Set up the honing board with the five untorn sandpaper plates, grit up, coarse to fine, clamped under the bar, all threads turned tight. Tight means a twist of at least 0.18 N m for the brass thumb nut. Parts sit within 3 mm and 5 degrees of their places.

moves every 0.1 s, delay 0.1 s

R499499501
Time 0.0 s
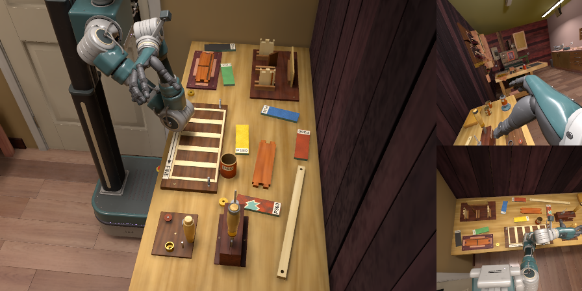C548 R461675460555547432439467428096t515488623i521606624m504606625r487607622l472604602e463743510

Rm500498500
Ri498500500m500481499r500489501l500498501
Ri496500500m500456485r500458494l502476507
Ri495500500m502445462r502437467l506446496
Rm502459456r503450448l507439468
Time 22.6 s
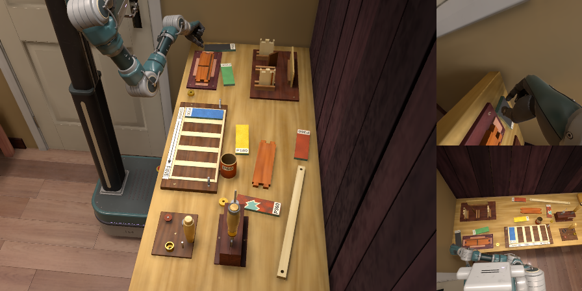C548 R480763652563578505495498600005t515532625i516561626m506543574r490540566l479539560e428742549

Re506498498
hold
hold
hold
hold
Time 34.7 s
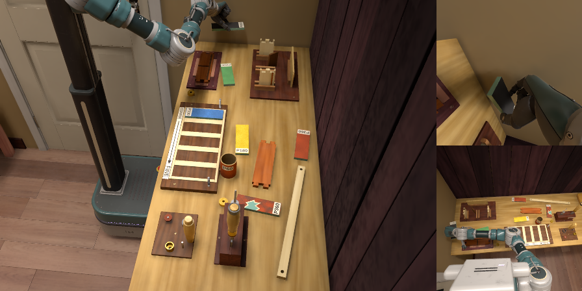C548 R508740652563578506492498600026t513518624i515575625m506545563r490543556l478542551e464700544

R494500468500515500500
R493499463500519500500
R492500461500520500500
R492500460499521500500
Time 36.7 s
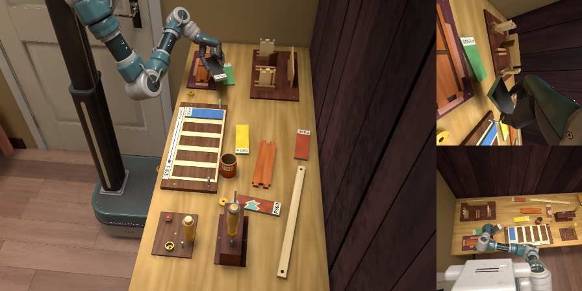C548 R496741576520579442595498531026t513518624i515575625m506545563r490543556l478542551e436719519

R495497465499521500500e489504497
R495496466499520500500e481508503
R494496466500520500500e475512508
R494496467500520500500e477511510
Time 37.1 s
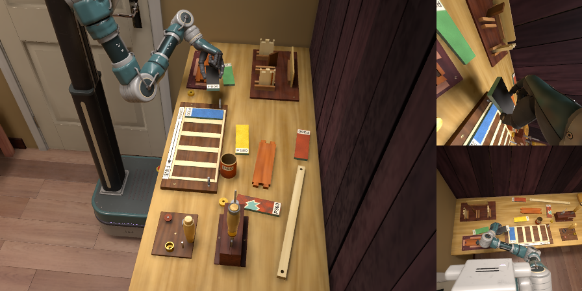C548 R494740559500579439600498499026t513518624i515575625m506545563r490543556l478542551e427723519

R495497466499520500500e485507507
R496496466499520500500e485506510
R496496466499520500500e482508517
R495496467500521500500e482508522
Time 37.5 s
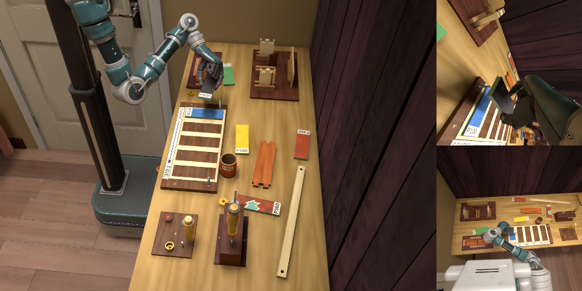C548 R491739546485580441597499474026t513518624i515575625m506545563r490543556l478542551e422725521

R495496467499521500500e486507523
R496496467499520500500e491504522
R496496467499520500500e495503521
R496496467500520500500e499501520
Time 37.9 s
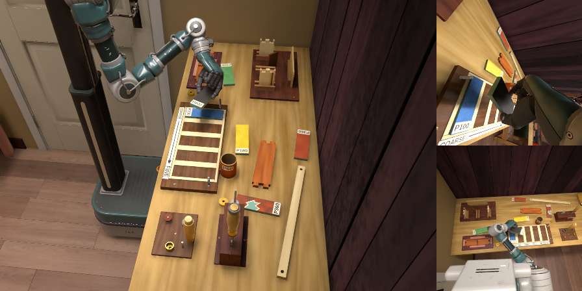C548 R489738531466580450583500444026t513518624i515575625m506545563r490543556l478542551e416728532

R495496467500520500500e503500519
R495496468499520500500e506499517
R495496468499520500500e510498515
R496497469500520500500e513497513
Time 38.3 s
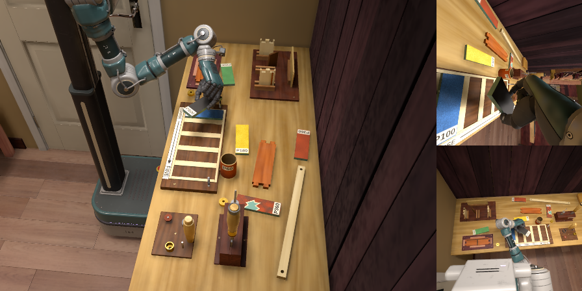C548 R487737519455580460566501425026t513518624i515575625m506545563r490543556l478542551e417728538

R496498468500520500500e516496510
R496498469499520500500e517495508
R495499469499520500500e519494506
R495501470500520500500e520493503
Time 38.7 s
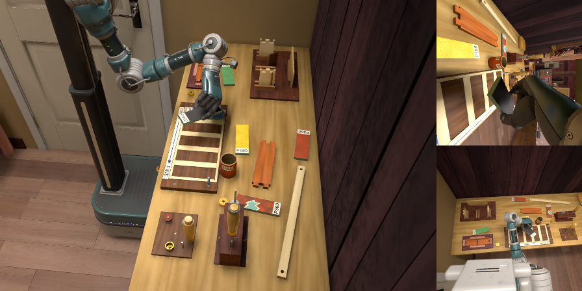C548 R484737505444580477540501408026t513518624i515575625m506545563r490543556l478542551e424726543

R495505470500520500500e521493500
R496508470500520500500e521492496
R496515471500520500500
R496523472499519499500
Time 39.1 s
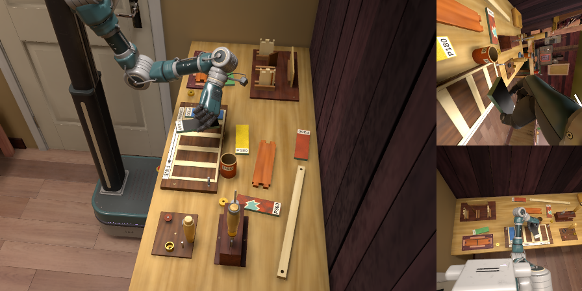C548 R483739495440579492516502401026t513518624i515575625m506545563r490543556l478542551e430723543

R496532477499516499500e509497481
R497537485500511500500e503499479
R498535492500507500500e501500485
R499529497e501499495
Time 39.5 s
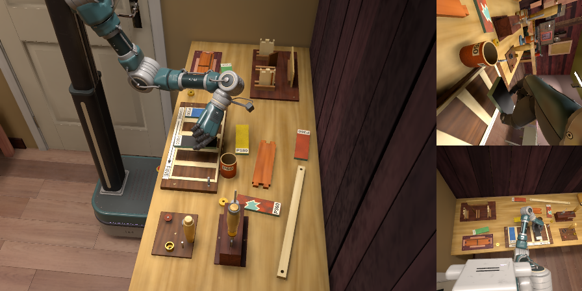C548 R482754485439579507492503400026t513518624i515575625m506545563r490543556l478542551e434722535

R499521500
R499513501
R499506501
R500501501
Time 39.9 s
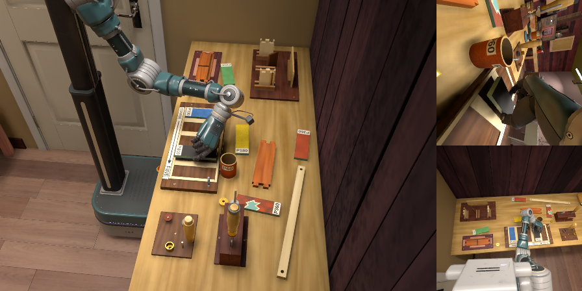C548 R482761484440579508490502400026t513518624i515575625m506545563r490543556l478542551e434722535

hold
hold
hold
hold
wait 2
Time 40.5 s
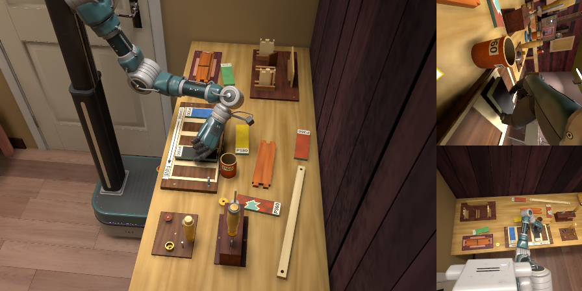C548 R482762484440580508491502400026t513518624i515575625m506545563r490543556l478542551e434722535

R499498502
hold
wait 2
R499500501
R500502501500501500500
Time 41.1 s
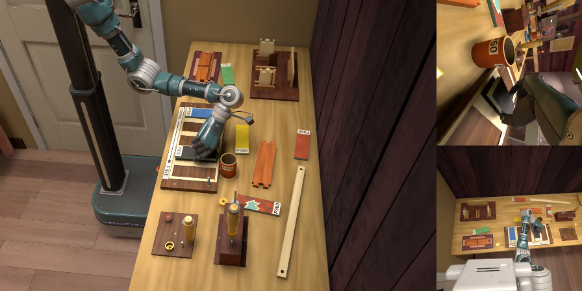C548 R482762485440580508491502400026t513518624i515575625m506545563r490543556l478542551e434722535

R500503502t500520495i503479495
R500502502
R499502501
R499501501
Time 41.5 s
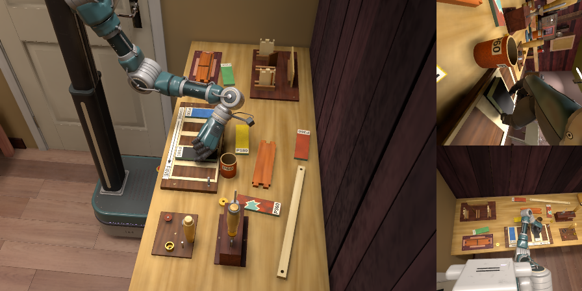C548 R482763485440580508490502401026t512518624i516575625m506545563r490543556l478542551e435722535

R499501501
R500502501
R499502501t503520496
R499502501
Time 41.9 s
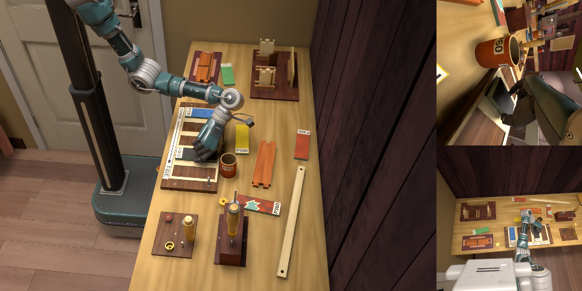C548 R482764485440580508490502401026t511518624i515575625m506545563r490543556l478542551e435722535

R499502501
hold
hold
Rt501510499i502490499
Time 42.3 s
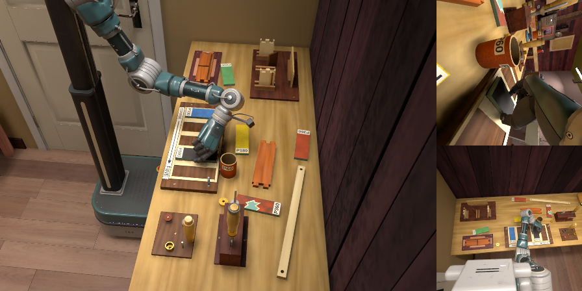C548 R482765485440580508490502401026t513518624i515574625m506545563r490543556l478542551e435721535

Rt499500500i501500500
R498502501t500499500i500501500
Rt500499500i500502500
Rt500499499i500503500
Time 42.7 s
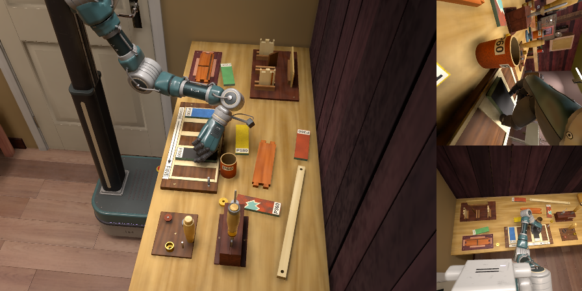C548 R483765485440580508490502401030t513515624i514575625m506545563r490543556l478542551e435721535

Ri501504500
Rt500497500i501506501
Ri501506500
Rt500498500i502506500
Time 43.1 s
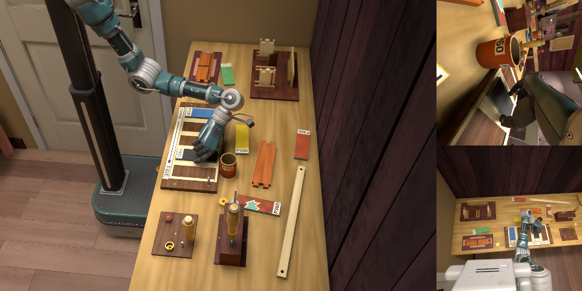C548 R482765485440580508490502401033t513513624i514577625m506545563r490543556l478542551e435722535

Ri502506500
hold
Ri501505501
Ri501505501
hold
R498501501
R498500501
R498499501
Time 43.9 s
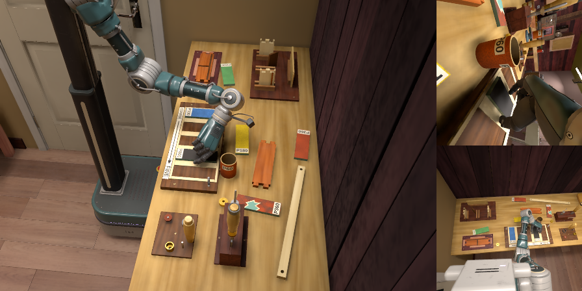C548 R482765485440580508490502401036t513512624i515581625m506545563r490543556l478542551e435721535

R498497501
R498492501i501501500
R499487501i500498500m500499502r500499502l500499501
R499485501t501500501i499497500m500499506r500498504l500498503
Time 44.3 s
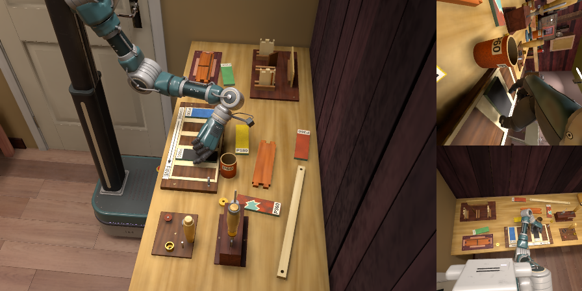C548 R482762485440580508490502401037t513512624i516584625m506544563r490543556l478542551e435722535

R499489501t501501501i499497500r500497505l501498506
R499493501t502501501m500500506r500499506l501499503
Rm500500506l500500502
Rr500501503l500500502
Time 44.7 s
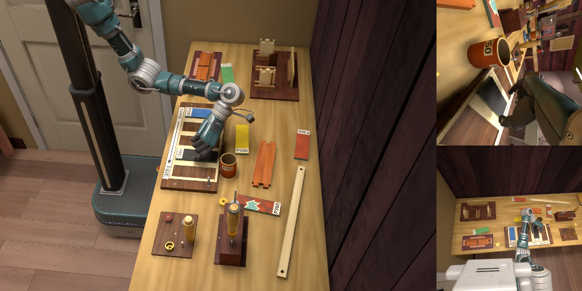C548 R482759485440580508490503401034t515513625i515581626m506543571r490541563l478540556e435722535

Rr500500502
Rr500500502
Rt500498500i500502500l500500501
R500498502500498500500r500499501
R501497503500495499500l501500501
R502494506500491499500
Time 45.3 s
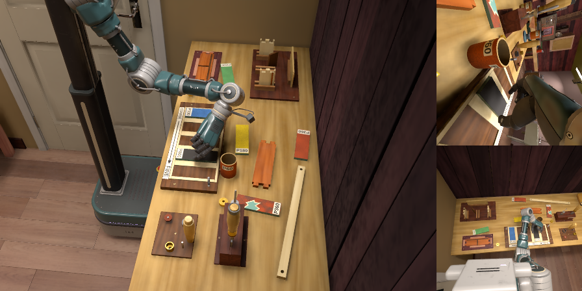C548 R482759485440580508490503400036t515511625i515582626m506543574r490541565l478540558e435722535

R503491510499487499500e486506499
R505486519499483498500l500499501e481508498
R505484528500480498500e479508501
R506482537500479498500e480507503
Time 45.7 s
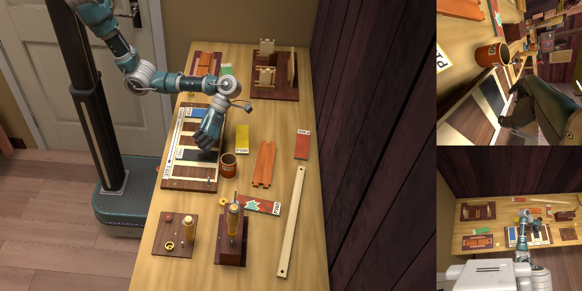C548 R484756488441581497507502400037t515511625i515583626m506543574r490540566l479540559e430724535

R507481543500479498500e483505504
R507482548500480498500e486504505
R507484552501480498500e489503505
R508487556501480498500e492502503
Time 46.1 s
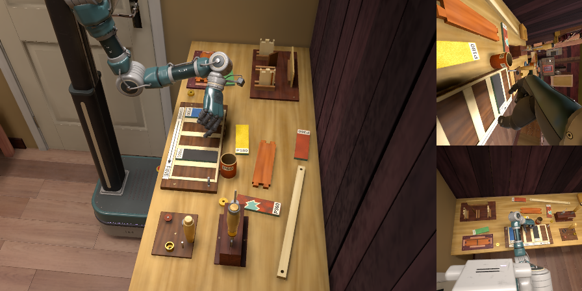C548 R487748504447582480536501407037t515511625i515583626m506543574r490540566l479539560e422726537

R509489557501480498500e496501505
R509492557501480498500e499500505
R509495557502480498500e502500503
R510498557502480498500e505499502
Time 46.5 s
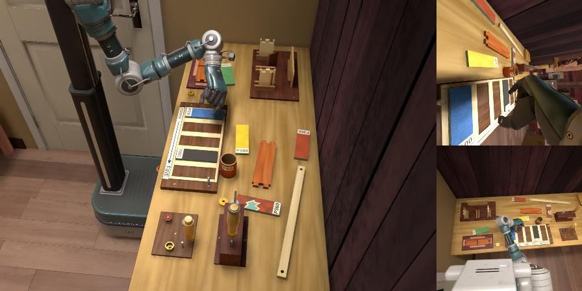C548 R491744525457584467561500421037t515511625i515583626m506543574r490540566l479539560e420727539

R511501555501480498500e508498502
R511504554501479499500e510497501
R511506552502479499500e511497501
R512509550502480499500e512496502
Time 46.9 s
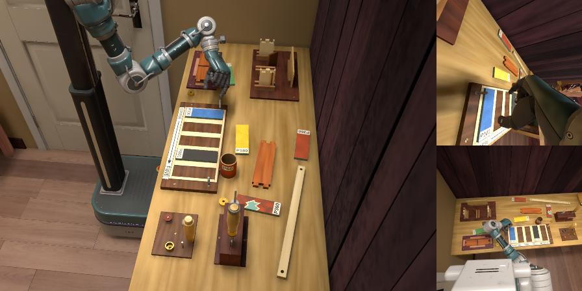C548 R497744550472585456583499445037t515511625i515583626m506543574r490540566l479539560e423726540

R512511549502480499500e514495501
R513514547501479499500e514495501
R513516545501479499500e515495500
R513518542502480499500e516494499
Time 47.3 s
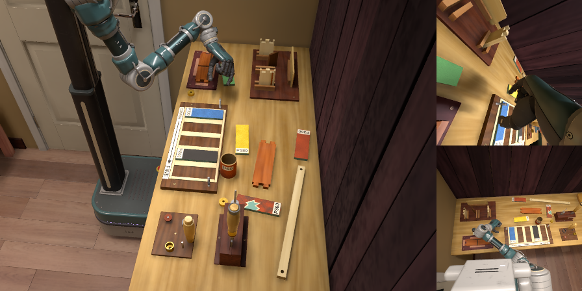C548 R502748567485586451594498467037t515511625i515583626m506543574r490540566l479539560e428725541

R513519539502480499500e521492496
R513521534501482499500e517492498
R512521529501484499500e512494502
R509519523501487500500e510495501
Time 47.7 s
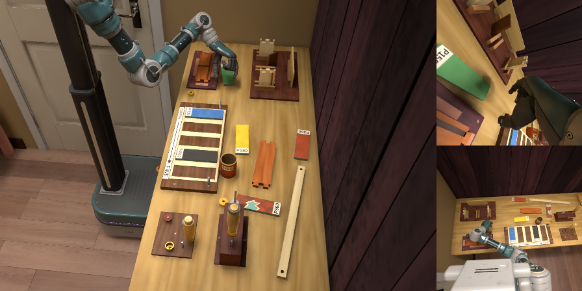C548 R508755582499586449600497494037t515511625i515583626m506543574r490540566l479539560e435722540

R506517517501490500500e512495498
R504514510e509496497
R502510505501497499500
R500505502
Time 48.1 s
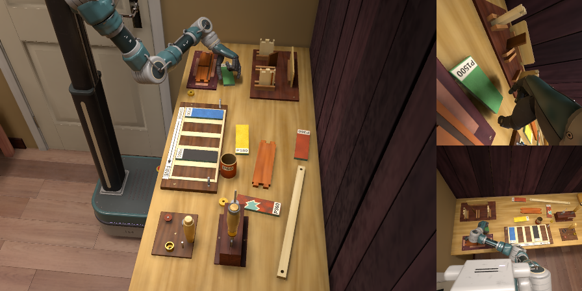C548 R511763590506586450600497508037t515511625i515583626m506543574r490540566l479539560e439720540

hold
hold
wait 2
R500500500
hold
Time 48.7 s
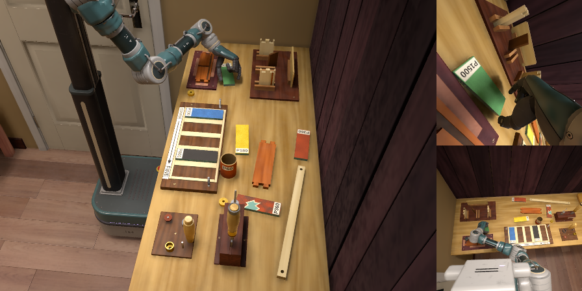C548 R512764590508587451599497510037t515511625i515583626m506543574r490540566l479539560e439720540

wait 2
R498502501500500501500
R498505501
R498508501
R499508501
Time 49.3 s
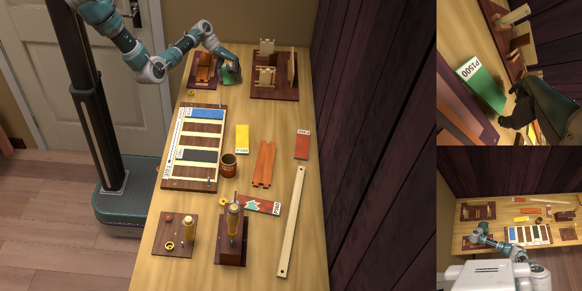C548 R512765590507587451600498510037t515511625i515583626m506543574r490540566l479539560e439720540

R499507501e502498500
R499506501e505497499
R499504500e507496497
R500502500e507497497
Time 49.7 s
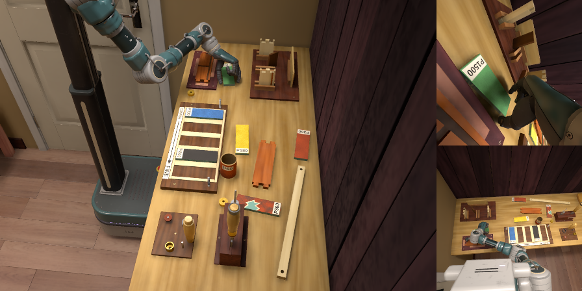C548 R512768591507587451600498510037t515511625i515583626m506543574r490540566l479539560e440719540

R501501501500499500500e505497497
R502501502500496500500
R506500504500492500500
R510500505500489500500t502502499
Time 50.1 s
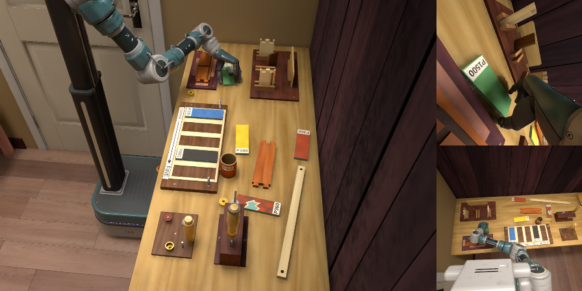C548 R512769591508587451599498513039t514509625i515583626m506543574r490540566l479539560e441718539

R512500506500487499500
R510500506500487499500
R508500505500490500500
R505500503501493500500t502503500
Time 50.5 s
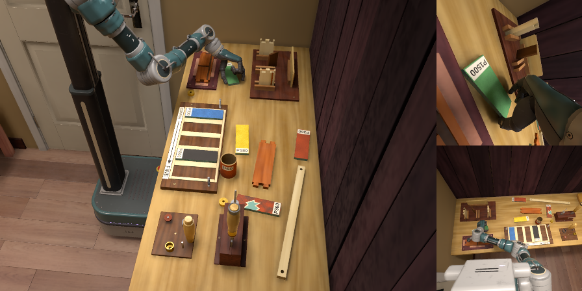C548 R518769593517586453595498531038t515510624i515583626m506543574r490540566l479539560e444717536

R502500502
hold
R498499500t502503501
R497497500
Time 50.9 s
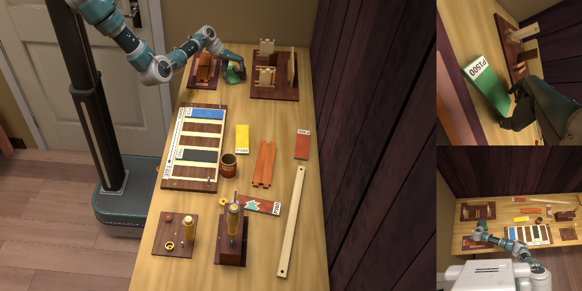C548 R518768594519587454594498534038t515510624i515583626m506543574r490540566l479539560e444717535

R497493500
R498490500t500499500
R499489500t499498500
R499491501
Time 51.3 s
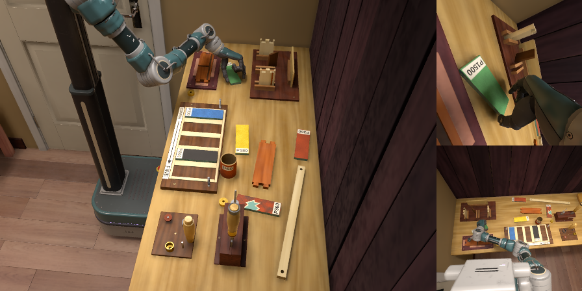C548 R518765593519587454594497534036t516511625i515583626m506543574r490540566l479539560e444717534

R499494501t499499500
hold
hold
hold
R499496502
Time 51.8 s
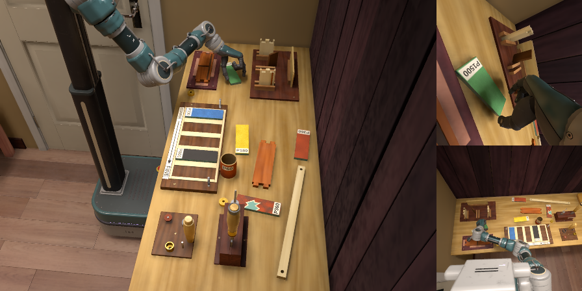C548 R518764593519587454594497534037t515511625i515583626m506543574r490540566l479539560e444717534

R498490505
R495483513499501500500
R491481522499502500500
R489488529500502499500e507495523
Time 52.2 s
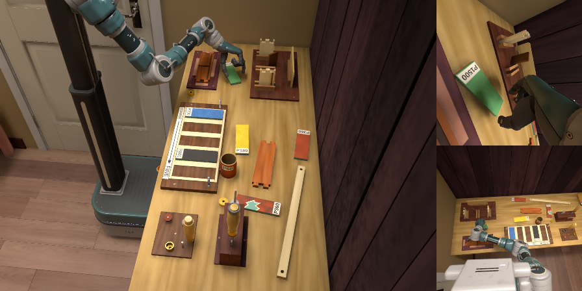C548 R516758598518587453595498533037t515511625i515583626m506543574r490540566l479539560e445716538

R489500530500502499500e512491521
R492511522e514490516
R495516513e512491510
R498514504500501500500e508494504
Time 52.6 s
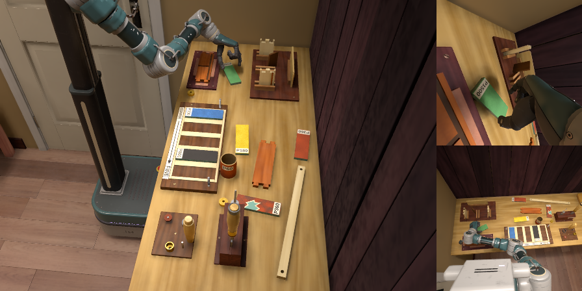C548 R513760606518586453595497531037t515511625i515583626m506543574r490540566l479539560e448714543

R499510501e506496501
Re504498500
hold
hold
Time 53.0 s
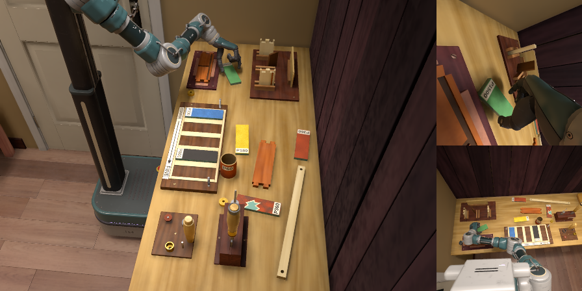C548 R513764607518586453595497530037t515511625i515583626m506543574r490540566l479539560e451712544

R499501500
R498502500e504496498
R498504500500500501500e507494498
R499505499e507495499
R499507500e502498500
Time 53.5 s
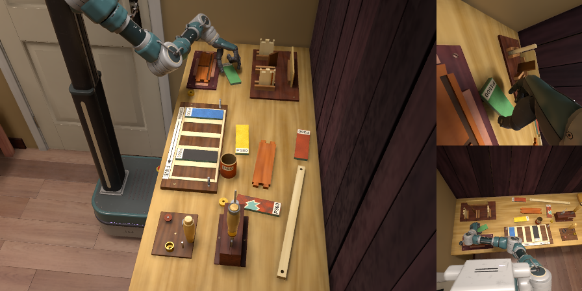C548 R513765607517587453595498530037t515511625i515583626m506543574r490540566l479539560e453710544

R499507500
R499507501
R499506501
R499504501
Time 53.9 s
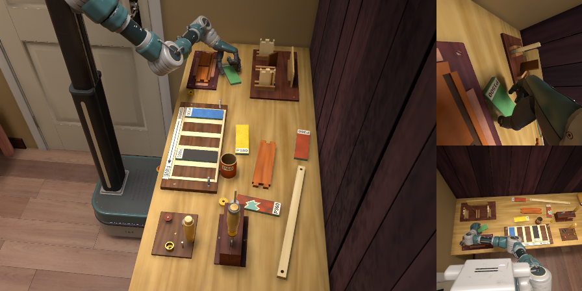C548 R513768607517587453595498530037t515511625i515583626m506543574r490540566l479539560e452710544

R499502500
hold
hold
Rt501505500i500495500
hold
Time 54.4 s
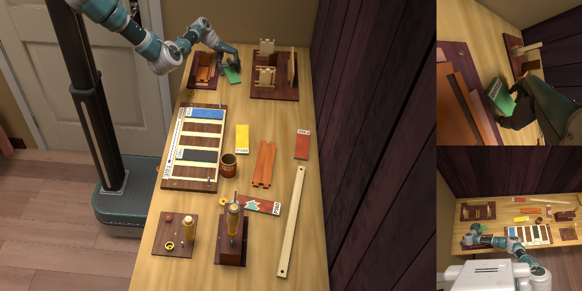C548 R513769607517587453595498530037t514511624i515583626m506543574r490540566l479539560e452711545

Ri500495500
Rt501504500i500495500
Rt501504500i500498500
Rt501504500i500501500
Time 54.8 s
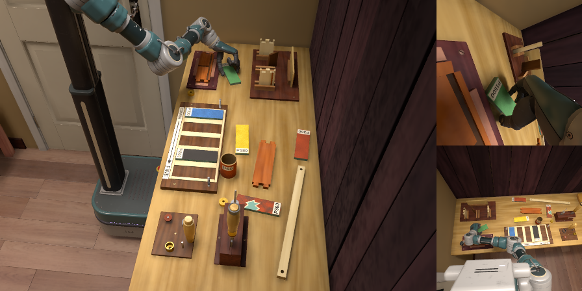C548 R513769607516587453595498530031t514514624i515577626m506543574r490540566l479539560e452711545

R499501500t501505500i500501500
Rt501505500
Rt501505500
Rt501501500
Rt502507499i501492499l500500499
Rt503515497i502484497m500500497r500500497l501500497
Rt503521496i502479496
Rm500500497r500500497l501501497
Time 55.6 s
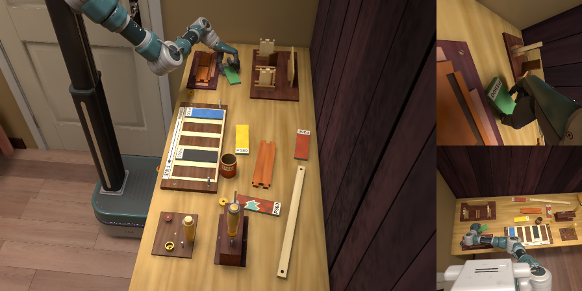C548 R513769607517587453595498530027t514518624i515575625m506543572r490540564l479539558e452711545

Rt503521496i503480496m500500497r500500497l501500497
Ri503480496m500500497r500500497l500500498
Rm500500497r500500497l500500498
hold
Rm500500497r500501497l500501498
